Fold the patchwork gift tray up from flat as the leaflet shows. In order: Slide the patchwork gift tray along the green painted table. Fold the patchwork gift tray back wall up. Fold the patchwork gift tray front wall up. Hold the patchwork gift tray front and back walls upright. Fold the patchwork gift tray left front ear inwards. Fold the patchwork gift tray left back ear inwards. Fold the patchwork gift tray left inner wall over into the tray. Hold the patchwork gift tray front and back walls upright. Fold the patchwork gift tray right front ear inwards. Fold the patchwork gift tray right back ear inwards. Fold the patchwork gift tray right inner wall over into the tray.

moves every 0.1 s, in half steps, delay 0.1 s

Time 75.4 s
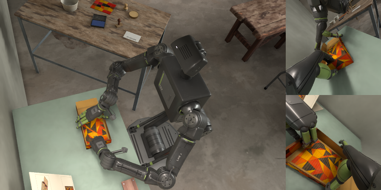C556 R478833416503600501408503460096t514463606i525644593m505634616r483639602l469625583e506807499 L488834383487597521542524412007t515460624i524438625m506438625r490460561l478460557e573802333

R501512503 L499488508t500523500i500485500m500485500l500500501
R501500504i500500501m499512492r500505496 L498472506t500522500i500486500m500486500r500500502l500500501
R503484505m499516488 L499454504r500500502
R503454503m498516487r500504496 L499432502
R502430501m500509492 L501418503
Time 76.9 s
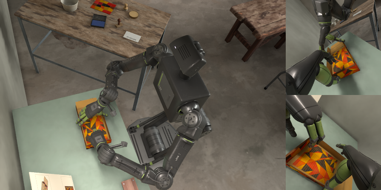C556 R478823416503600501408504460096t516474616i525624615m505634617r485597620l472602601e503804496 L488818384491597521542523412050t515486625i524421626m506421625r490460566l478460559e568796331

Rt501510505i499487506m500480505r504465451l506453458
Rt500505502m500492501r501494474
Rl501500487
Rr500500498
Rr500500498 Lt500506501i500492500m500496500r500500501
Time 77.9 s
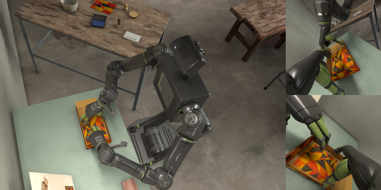C556 R478823416503600501408504460096t515488623i524605625m506606625r490540566l478539560e503804496 L488818384491597521542523412096t515526615i522379613m505383616r486421615l473444600e568796331

Lt501507493m499492495l498453483
Lr501490495l502483486
R503498505497496501500t500505501i500494501m500494500 L501498503500496500500m500499499l502493492
R506496519488482504500t500512501i500488501m500488500 L499500510499480496500l501496495
R514492534480466510500i500489500m500488500 L497502520496462492500
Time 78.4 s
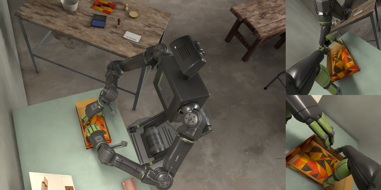C556 R478822416503600499409502458096t515491624i524600626m506603625r490540566l478539560e503804497 L487818385491597521545522413096t515536606i521370607m504370608r487369605l470378587e569796331

R517490544474456514500t500513500m500488500 L498504525494452492500
R517490544472454514500t500512500i500493499m500488500e532494618 L498504525494450492500
R518490542473454512500t500513500i500489500m500488500 L496502524494448492500
R516492539473454512500t500513500i500488500m500488500 L494504523496450492500
R516492539472456514500t500512500i500488500m500488500 L494504523496450492500
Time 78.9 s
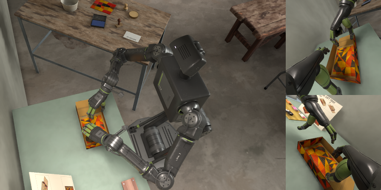C556 R482820426496597476434480427058t515511624i524584626m506584625r490540566l478539560e510803525 L486820390492599512579514441096t516536606i521370607m504370608r487369605l469375584e570797330

R516490539472456514500t500510500i500488500m500489500 L497504522496450492500
R515490537473458512500t500503500i500497500m500498500 L495502520496452492500
R511492535475462511500t501517496i499491498m500492497r500501498l501500498 L496502520496456492500
R508494532478464509500t500501500i500499500m500499500r500501500l501500500e523474539 L494502517496458494500e466506531
R507492530478466509500t501514497i499490499m500491498r500500499l500500499e529506520 L497502514496460494500
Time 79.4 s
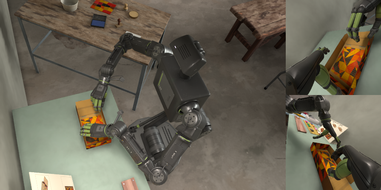C556 R485819435500589453469456416028t515527623i523571625m506571624r490540565l479539559e519792547 L485821396495600506598506480096t516536606i521370607m504370608r487369605l469375584e564801337

R509494528478464509500t500495502i501502501m500502502r500500501l500500501e532532505 L497502514496460492500
R513494532477460511500t501511498i500494499m500494499r500500499l500500499e532544494 L497502514496458492500
R516492535474456514500t499492502i501504501m500503502r500500501l500500501e526544486 L497506516496454492500
R515490537472454514500m500502501e513540479 L496518518496460494500
R514490534473456512500m500504501e502532475 L496528518496470494500
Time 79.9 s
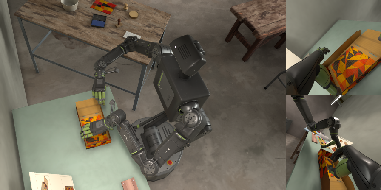C556 R488817444511577437504437423023t515530624i524568625m506568625r490540565l478539559e527798549 L483823400501600502598499520096t516536606i521370607m504370608r487369605l469375584e555803347

R511494518482472509500i500501500 L499522508497482497500
R505496504t500499500
hold
hold
L502498501
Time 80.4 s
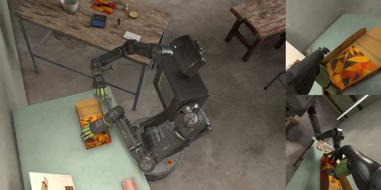C556 R489816447518571432519429432032t515523625i524570626m506571626r490540566l478539560e528803546 L483827401502600501595498530096t516536606i521370607m504370608r487369605l469375584e552805353

hold
R503498499
R505498497
hold
hold
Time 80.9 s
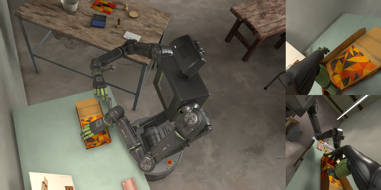C556 R490816447519571432519429432032t515523625i524570626m506571626r490540566l478539560e528803546 L483827401502600501595498530096t516536606i521370607m504370608r487369605l469375584e552805353

hold
R502518501 L503518499
R502540501 L503536499
R503552499 L504540499
R499548497 L503530499
R479528495 L503524497
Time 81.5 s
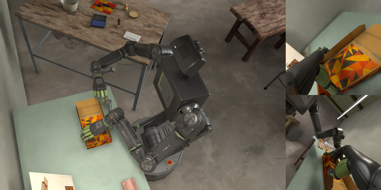C556 R490823447519571432519429432032t515523625i524570626m506571626r490540566l478539560e529806544 L483832402502600501595498530096t515537605i521370606m504370608r487369605l469375584e554807353

R455510489 L501522496t500499501i500501501
R446500478 Li500502502
R453500465
R463498452e464502456
R477498444e470502458 Li500503502
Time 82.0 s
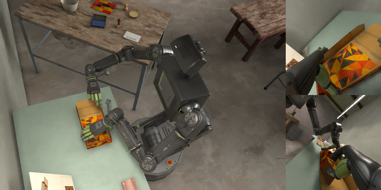C556 R480827443519571432519429432032t515523625i524570626m506571626r490540566l478539560e523809535 L483832402504600502595496530096t515537605i521369606m504370608r487369605l469375584e554807353

R495498439e481508464 Lt500499502i500503503
R512500441e491512472 Lt500498502
R528500448500500500500
R537498458 Li501504503
R541498472
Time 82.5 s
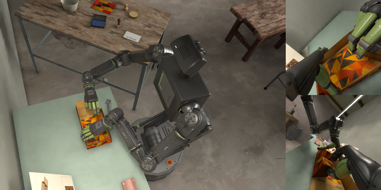C556 R480827429519571432519430432033t515522625i524570626m506571626r490540566l478539560e519811526 L483832402504600502595496530096t515537606i521368606m504370608r487369605l469375584e554807353

R539498484 Lt500498502i501505503
R530500493
R522498499t500502499
R511488499
R501474498t503502500 Li500504503
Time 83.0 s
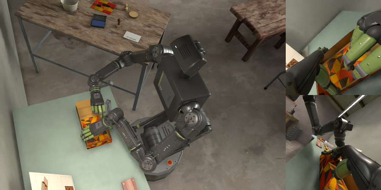C556 R489827425518571432519430432033t512523624i524570626m506571626r490540566l478539560e522813528 L483832402504600502595496530096t515537606i521370607m504370608r487369605l469375584e554807353

R475452500500502500500t504502500
R446442505500508500500t504502500
R418460510500514500500t501500500e467474491 Li499505503
R405486512500516500500e470480483 Lt500497503
R398500514500518500500e472486476
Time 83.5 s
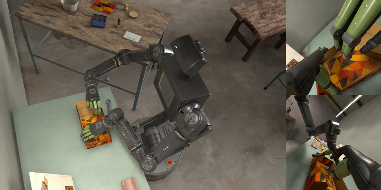C556 R479817426515571431516429431031t516524624i524570626m506571626r490540566l478539560e517808527 L483832402504600502595496530096t515537606i522370607m504370608r487369605l469375584e554807353

R399504512500520500500e472488471
R397504512500520500500
R401508511500518500500
R427538509502514501500
R458564507502510501500
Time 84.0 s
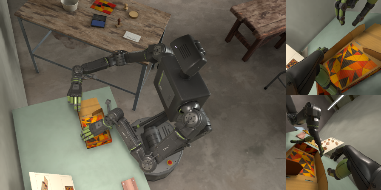C556 R451818430504570429504429430031t515524624i524570626m506571626r490540566l478539560e509805519 L483832402504600502595496530096t515537606i521370607m504370608r487369605l469375584e554807353

R499550515 Li499504503
R530518523
R551500519e536514555
R559498505e536512550 Lt501496503
R560498486e532512536
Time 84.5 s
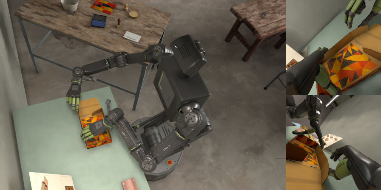C556 R452827434500571429501429429031t515524624i524570626m506571626r490540566l478539560e513808521 L483832402504600502595496530096t515537606i521370607m504370608r487369605l469375584e554807353

R552500471t500499501 Li499504504
R543500455
R529500446 Lt501496504
R512498441t501500500
R498498442
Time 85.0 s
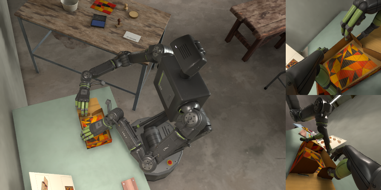C556 R464827426500571430501430429033t514522625i524570626m506571626r490540566l478539560e518811524 L483832402504600502595496530096t515537606i521369607m504370608r487369605l469375584e554807353

R485500451t502501500 Li499506504
R479500461
R479500474t501501500
R484498486t500501499 Li499506503
R494488494 Lt500495504
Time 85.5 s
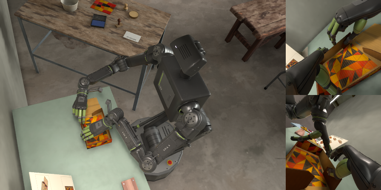C556 R461827415501571430501429429032t516523625i524570626m506571626r490540566l478539560e514812514 L483832402504600502595496530096t515537606i521370607m504370608r487369605l469375584e554807353

R499474502
R508454520500498500500e491480533
R514444541500492500500t498502500
R514462566502486501500 Li500506504
R510486584502480501500t499500500
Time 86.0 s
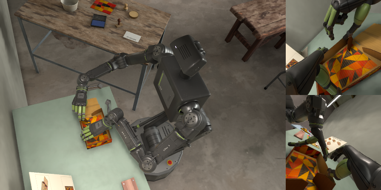C556 R462819419502571430502430429032t516523624i524570626m506571626r490540566l478539560e512808519 L483832402504600502595496530096t516537606i520370607m504370608r487369605l469375584e554807353

R509502592504476499500
R507506591504476499500
R502514589502478501500e501478530 Li501505504
R496524587502482501500
R485536582 Lt499495504
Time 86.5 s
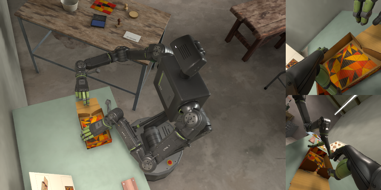C556 R464819443515573433517431429032t515523624i524570626m506571626r490540566l478539560e513803529 L483832402504600502595496530096t515537606i521370607m504370608r487369605l469375584e554807353

R478548571
R481558549
R489560528
R494546511
R499526502
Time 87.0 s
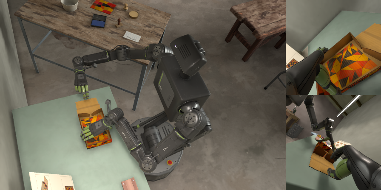C556 R460831459518573434519432430032t515523624i524570626m506571626r490540566l478539560e513803529 L483832402504600502595496530096t515537606i521370607m504370608r487369605l469375584e554807353

R501510498
hold
R501502496 Lt500494504i500506504
Rt500498501
hold
R503498491500498500500t501497501
R505494485t501496501 Lt501494505
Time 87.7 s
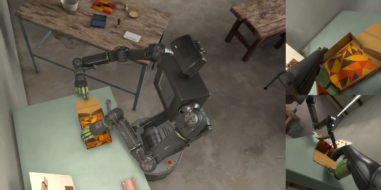C556 R460835460518573434520432429030t515526624i524570626m506571626r490540566l478539560e513804528 L483832402504600502595496530096t515537605i521370607m504370608r487369605l469375584e554807353

R506496481500498500500
R506498481t500497501
R506498481t500498500
R505500485
R504502489 Lt500493505
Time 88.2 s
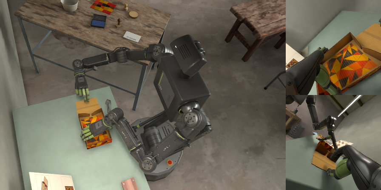C556 R462834456519573435521432430034t516521625i524570626m506571626r490540566l478539560e513805527 L483832402504600502595496530096t515537606i521370607m504370608r487369605l469375584e554807353

Rt499502500
R503504491 Lt501493505
Rt499504500
R503504492 Li501506504
R503500492t499505499 Li501506505
R503496492t500506499
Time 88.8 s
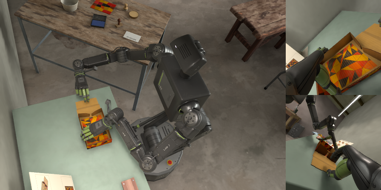C556 R462834456518574435521433429036t515520625i524570626m506571626r490540566l478539560e513805527 L483832402504600502595496530096t515537606i521370607m504370608r487369605l469375584e554807353

R500492494t500507499 Lt501493506
R500488494t500508499
R501484492t500509499
R503480492t500510498 Lt501493506i501507504
R504476489t500511498e497492508
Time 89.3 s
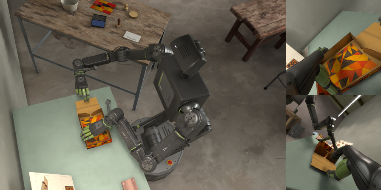C556 R462831455518574435521433429036t514519625i524570626m506571626r490540566l478539560e513804528 L483832402503600502595496530096t515537606i521370607m504370608r487369605l469375584e554807353

R505472485t501511498
R506472481496500499500t501511498
R508472477494500498500
R509476473494500498500t501508499
R509476473494500498500t501504500 Lt500492505i500506504
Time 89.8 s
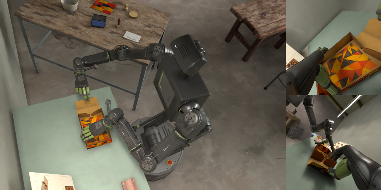C556 R463824452519573434520431430027t515528623i524570626m506571626r490540566l478539560e513803529 L483832402504600502595496530096t516537606i522370607m504370608r487369605l469375584e554807353

R512472470t501501501
R513470467t500498501
R515468461t500497501
R518468453498500499500t500497500
R521470444t500497500
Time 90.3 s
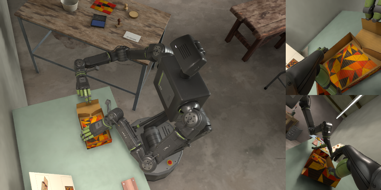C556 R467817443519571433520430432028t515527624i524570626m506571626r490540566l478539560e513803529 L483832402504600502595496530096t515537606i521370607m504370608r487369605l469375584e554807353

R523478438t500497500e491502484
R524486434
R525494432t501498500
R524504436
R521514444
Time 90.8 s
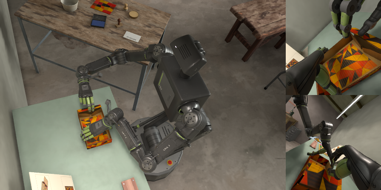C556 R473813427519571432520429432031t515524624i524570626m506571626r490540566l478539560e511805524 L483832402504600502595496530096t515537606i521370607m504370608r487369605l469375584e554807353

R515522461500500500500
R509526480
R503518492t500498501 Lt501491507
hold
hold
